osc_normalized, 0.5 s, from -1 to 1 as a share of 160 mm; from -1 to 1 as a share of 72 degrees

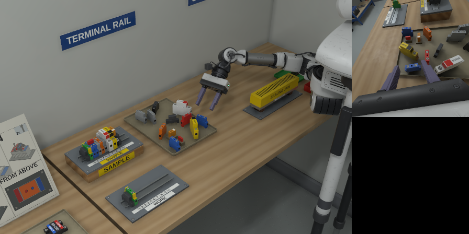R 678 121 955, -7 76 -65, 100 9 -1, 55. Base. Camera -218 1382 1975, 52 -63 -57, -77 -64 0

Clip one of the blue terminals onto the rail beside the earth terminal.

[-0.012, 0.065, -0.250, 0.001, -0.007, -0.021, 0.00, 0.000, 0.000, 0.000]
